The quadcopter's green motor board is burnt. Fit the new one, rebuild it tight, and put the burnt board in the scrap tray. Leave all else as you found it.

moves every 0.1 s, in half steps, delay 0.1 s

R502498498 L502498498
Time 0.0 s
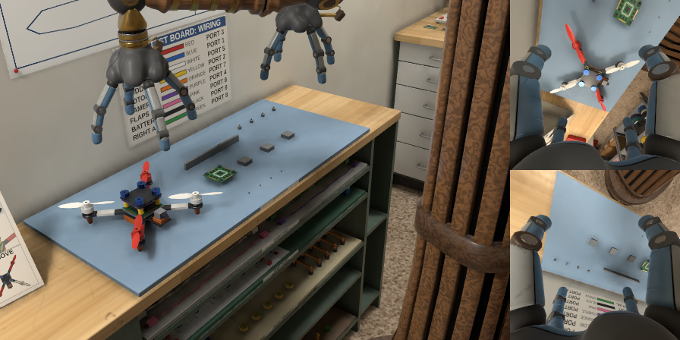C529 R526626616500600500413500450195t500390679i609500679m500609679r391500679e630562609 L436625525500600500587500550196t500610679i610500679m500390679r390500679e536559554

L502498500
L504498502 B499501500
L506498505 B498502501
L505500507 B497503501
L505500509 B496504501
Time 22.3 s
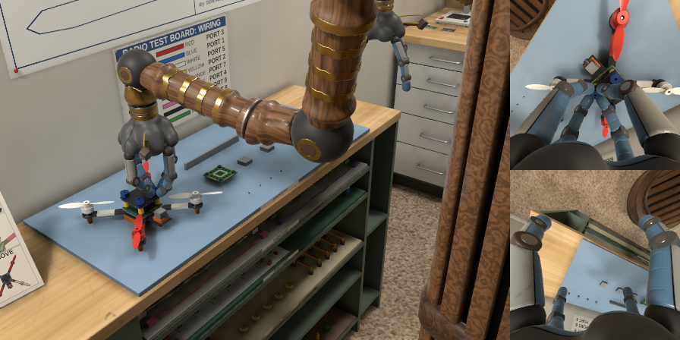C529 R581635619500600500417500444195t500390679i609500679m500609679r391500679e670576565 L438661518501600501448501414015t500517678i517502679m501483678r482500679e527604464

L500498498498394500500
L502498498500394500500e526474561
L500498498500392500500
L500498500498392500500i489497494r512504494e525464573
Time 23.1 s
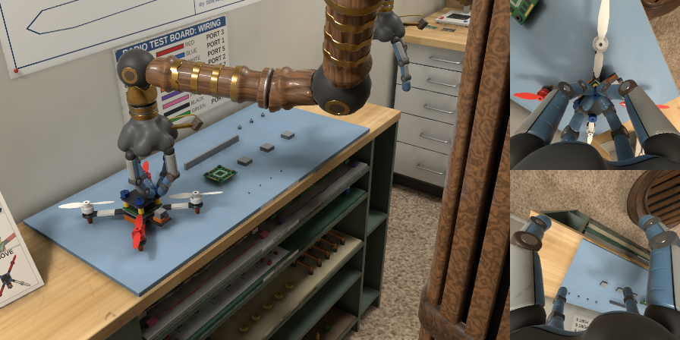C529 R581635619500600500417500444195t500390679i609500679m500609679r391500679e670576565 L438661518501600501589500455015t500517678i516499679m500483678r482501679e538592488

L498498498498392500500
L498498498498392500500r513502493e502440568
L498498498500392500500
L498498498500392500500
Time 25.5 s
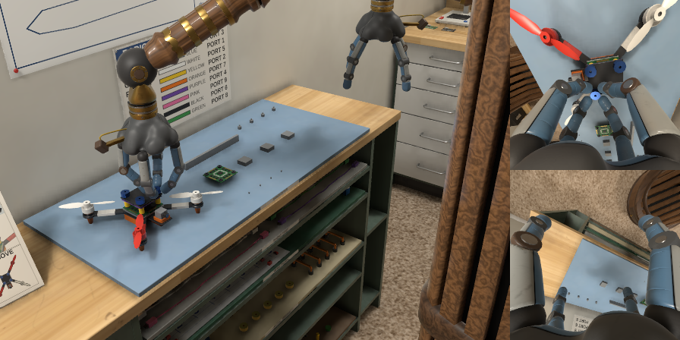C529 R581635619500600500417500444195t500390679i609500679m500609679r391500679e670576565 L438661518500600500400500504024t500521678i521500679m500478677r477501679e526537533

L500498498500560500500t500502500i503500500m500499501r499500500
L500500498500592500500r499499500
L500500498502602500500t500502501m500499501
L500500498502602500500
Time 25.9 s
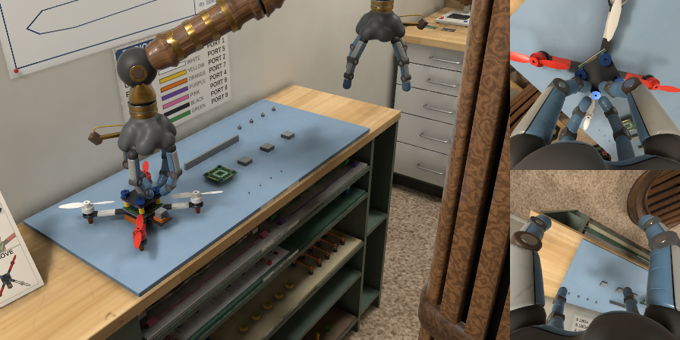C529 R581635619500600500417500444195t500390679i609500679m500609679r391500679e670576565 L438661518500600500420500560027t500523678i523500679m500477678r476500679e531546529

L500500496502602500500
L500500496502604500500
L500500498502606500500e517552469
L498500498502608500500
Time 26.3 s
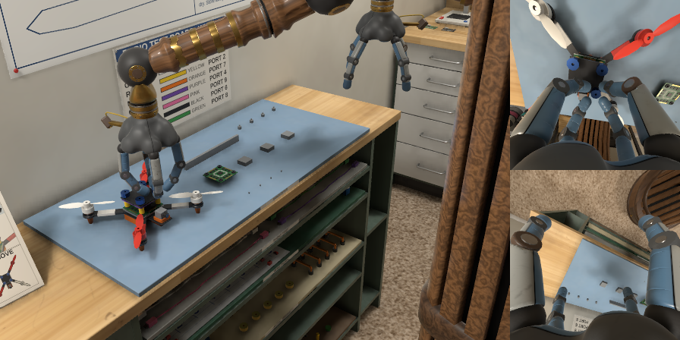C529 R581635619500600500417500444195t500390679i609500679m500609679r391500679e670576565 L438661518500600500487500599028t500524679i524500679m500476679r476500679e536557523

L500500498502608500500
L500502496502608500500
L500502496502608500500
L498500496500608500500e502554452
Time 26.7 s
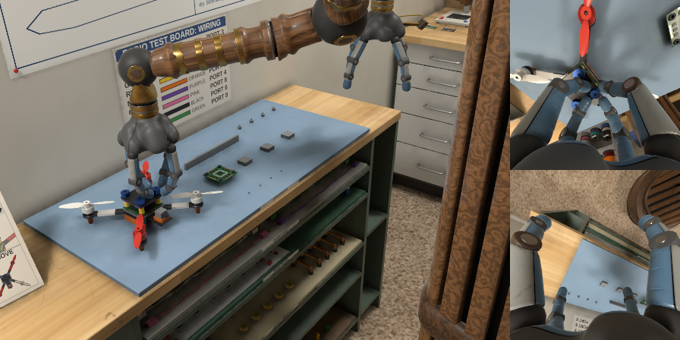C529 R581635619500600500417500444195t500390679i609500679m500609679r391500679e670576565 L438661518500600500564500577028t500524679i524500679m500476679r476500679e540571512

L498500498500608500500
L498500498502606498500
L500502496502606498500
L500500496502608500500
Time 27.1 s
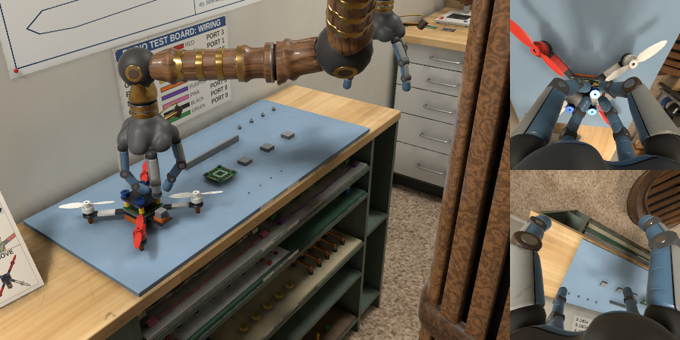C529 R581635619500600500417500444195t500390679i609500679m500609679r391500679e670576565 L438661518500600500599500516028t500524679i524500679m500476679r476500679e540580504

L498500496502608500500e486550438
L498500496502608498500
L498500498502608498500
L498500496502608500500e474538437
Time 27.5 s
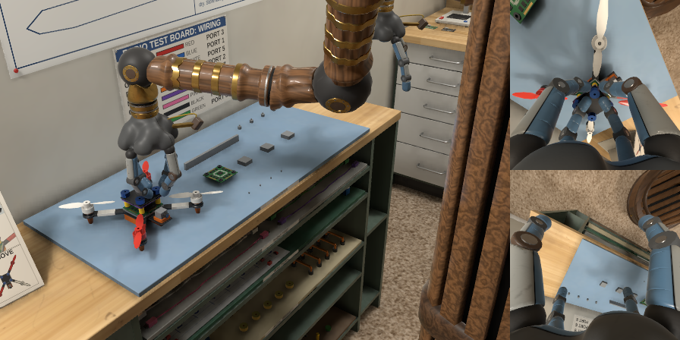C529 R581635619500600500417500444195t500390679i609500679m500609679r391500679e670576565 L438661518500600500578500438028t500524679i524500679m500476679r476500679e538592489

L500500496502608500500
L500500498502608498500
L498500496502608498500e468524451
L498500496502606500500
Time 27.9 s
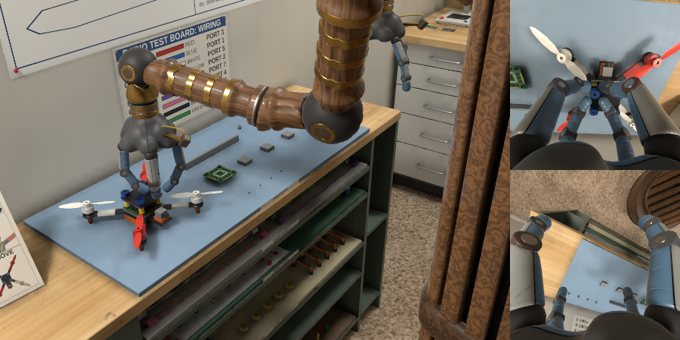C529 R581635619500600500417500444195t500390679i609500679m500609679r391500679e670576565 L438661518500600499507499400028t500524679i524500679m500476679r476500679e532600474

L498500498502604500500
L500500498502604500500e477510472
L500500496502602500500
L500498498502602500500
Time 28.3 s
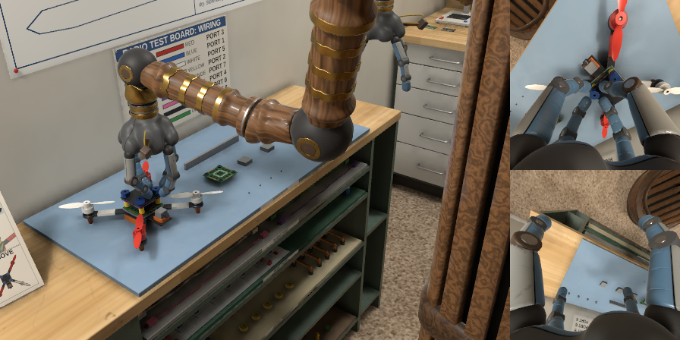C529 R581635619500600500417500444195t500390679i609500679m500609679r391500679e670576565 L438661518500600500426500432028t500524679i524500679m500476679r476500679e526604463

L498500496502600500500
L498500496502600500500e487502491
L500500496500598500500
L500498498500598500500
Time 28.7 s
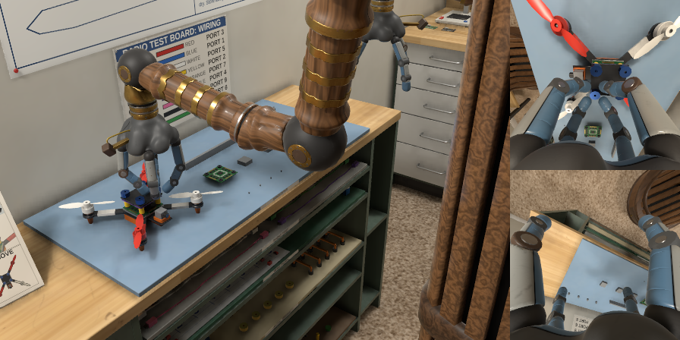C529 R581635619500600500417500444195t500390679i609500679m500609679r391500679e670576565 L438661518500600500400500502028t500524679i524500679m500476679r476500679e522605459

L500500496502578500500t500495500i495500500m500505500r505500500
L498500496502540500500
L498498498500512500500t500495500m500505500
L500498500500502500500t500495500i495500500m500505500r501500500
